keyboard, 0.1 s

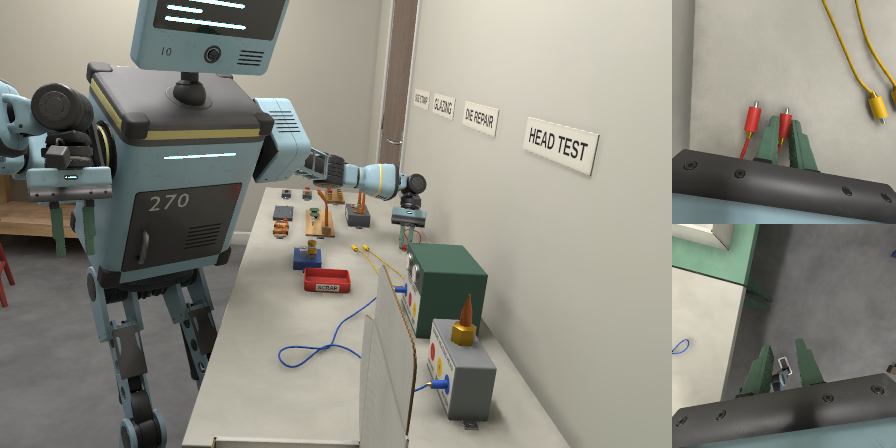R -373 298 790, 13 97 -22, -86 0 -51, 28. L 268 552 1709, -10 86 -49, -98 0 19, 13. Base. Camera 1367, 2 28 96, 100 -8 0

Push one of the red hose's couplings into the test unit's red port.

L> d1 r14 x13
